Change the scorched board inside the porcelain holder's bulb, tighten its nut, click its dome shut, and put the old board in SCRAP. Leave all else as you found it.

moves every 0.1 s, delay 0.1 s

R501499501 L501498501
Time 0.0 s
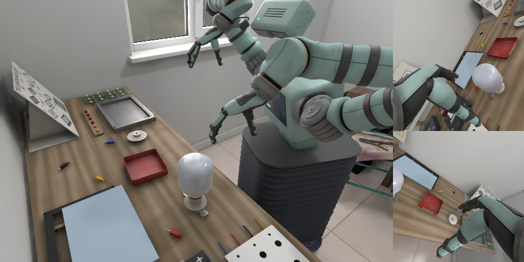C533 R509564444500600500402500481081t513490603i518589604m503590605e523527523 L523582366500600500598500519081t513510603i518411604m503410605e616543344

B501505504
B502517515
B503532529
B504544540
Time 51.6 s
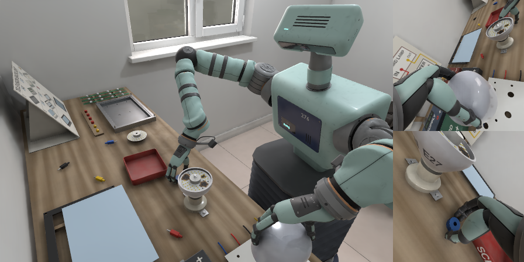C533 R487650401500600500430500429038t512514605i518565606m503564605e493570483 L541605316500600500600500498081t513513602i518411604m504411605e623597288

hold
Rm500501500
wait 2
R500497501
R500490501
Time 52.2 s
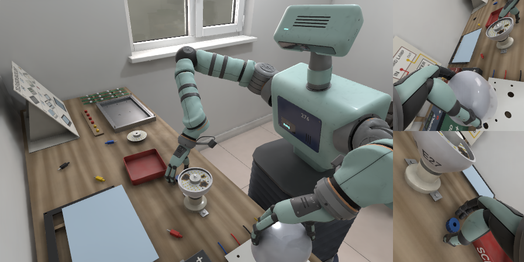C533 R487650401500600500430500429046t512510605i518568605m503568605e493570483 L541605316500600500600500498081t513513602i518411604m504411605e623597288

R501481501
R501468501500499500500
R501456501500498500500
R501448501500497500500
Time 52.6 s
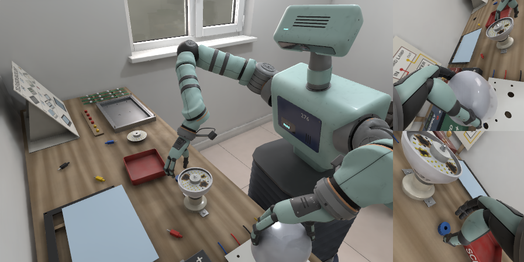C533 R486639401500600500431500428046t512510605i518568605m503568605e495565485 L541605316500600500600500498081t513513602i518411604m504411605e623597288

R502446499500497500500
R507451490500497500500
R513459478500497500500
R519475465500497500500
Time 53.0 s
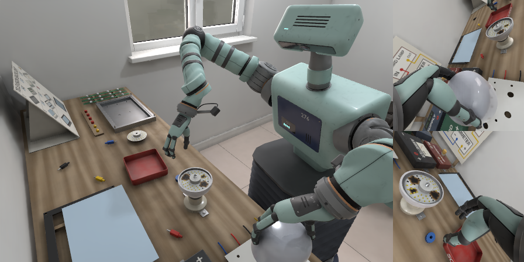C533 R489617398500600500434500425046t512510605i518568605m503568605e500554488 L541605316500600500600500498081t513513602i518411604m504411605e623597288

R524491457500497500500e498492454
R523501459e499495455
R520506466499498500500
R513513480499497500500
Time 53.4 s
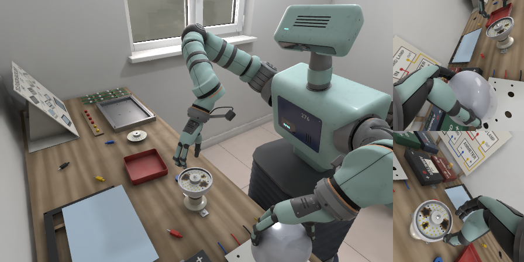C533 R498614380500600501437501422046t512510605i518568605m503568605e501549471 L541605315500600500600500498081t513513602i518411604m504411605e623597288

R507520491499497500500
R503521498499497500500
R501517501
R500509501
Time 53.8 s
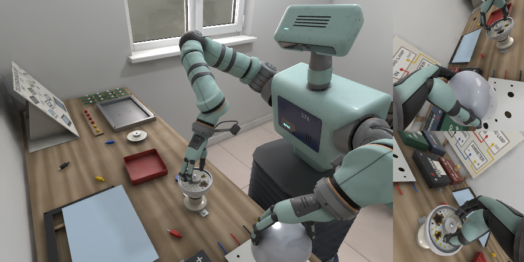C533 R501623375500600500440500420046t512510605i518568605m503568605e499553463 L541605316500600500600500498081t513513602i518411604m504411605e623597288

hold
R501499502
hold
Rt500503500i500497500m500497500
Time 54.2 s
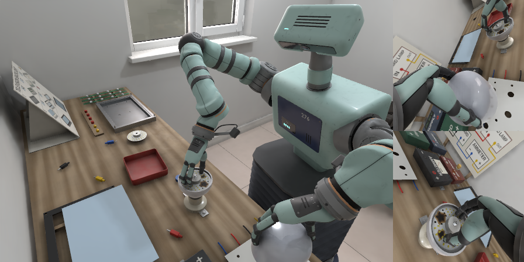C533 R501625375500600500440500420046t512510605i518568605m503568605e498554463 L541605316500600500600500498081t513513602i518411604m504411605e623597288

R501499501t500508500i500492500m500492500
R501500501t500512500i500488500m500488500
R501499502t500512500i500487500m500488500
R501498502t500502500i500498500m500499500
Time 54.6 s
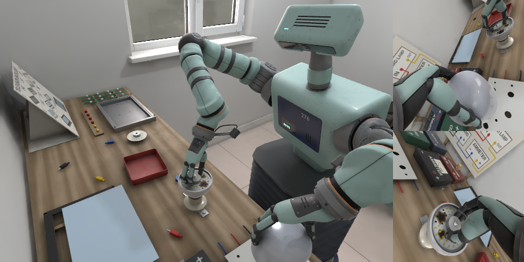C533 R501625375500600500440500420029t512518605i518560606m503560605e498554463 L541605316500600500600500498081t513513602i518411604m504411605e623597288

Rt501506498i500496498m500499499
Rt501513496i500491497m500497498
Rt502518495i499488497m500495498
R501498501t501516495
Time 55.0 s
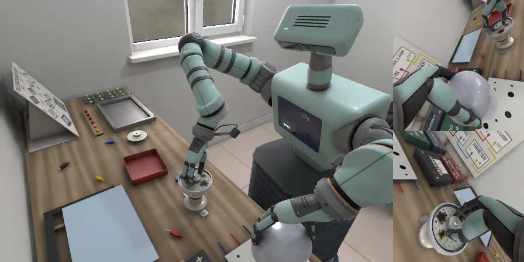C533 R501625375500600500440500420025t513520604i518558605m503558605e498554463 L541605316500600500600500498081t513513602i518411604m504411605e623597288

Rt501517495i499487496m500493498
R500497501
R500491501
R501485502i499488497
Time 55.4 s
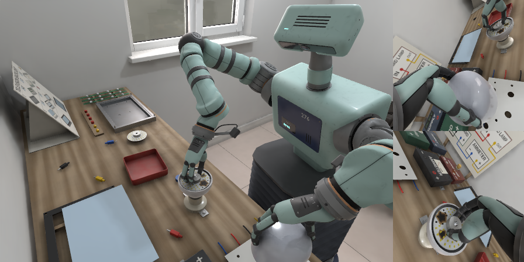C533 R501624375500600500440500420024t512521604i518558605m503557605e498554463 L541605316500600500600500498081t513513602i518411604m504411605e623597288

R501480502
R500477504500502500500
R496480517500507500500
R492486532500511500500
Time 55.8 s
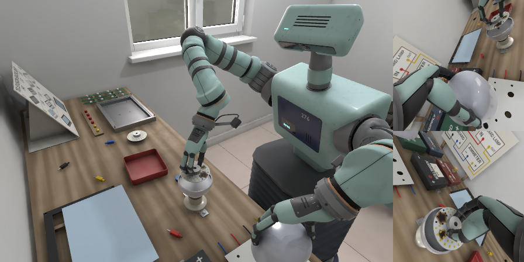C533 R500616377500600500438500421024t512521604i517558605m503557605e500550465 L541605316500600500600500498081t513513602i518411604m504411605e623597288

R488494543500512500500
R486499549500511500500
R485501552501511500500
R485502552501512500500
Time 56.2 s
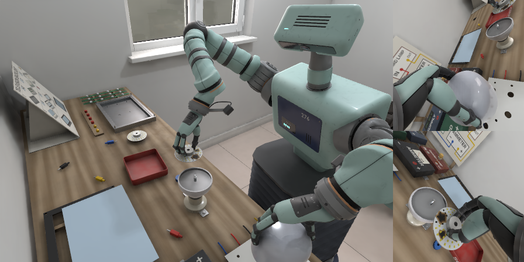C533 R495614396500600499426500433024t512521604i517558605m503557605e502548480 L541605316500600500600500498081t513513602i518411604m504411605e623597288

R486502552501512500500
R486503551501512500500
R487512545501513500500
R490523536501514500500
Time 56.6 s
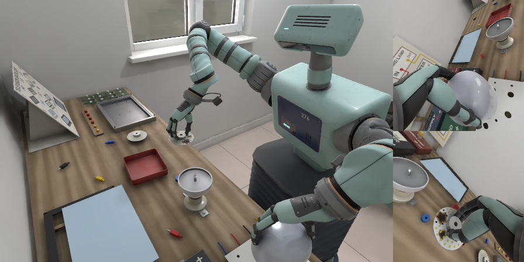C533 R488616417500600500415500448024t512521604i517558605m503557605e507551501 L541605316500600500600500498081t513513602i518411604m504411605e623597288

R494532521500514500500e495511500
R498538508500513500500e487510484
R501540501501512500500
R502540500501511500500
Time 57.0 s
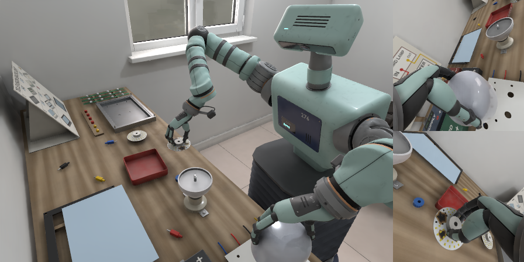C533 R486631425500600500406500467024t512521604i517558605m503557605e505556503 L541605316500600500600500498081t513513602i518411604m504411605e623597288

R501536501500510501500
R501529501499508501500
R501520501500505500500
R501511501500502500500t501513497i500491498m501496499
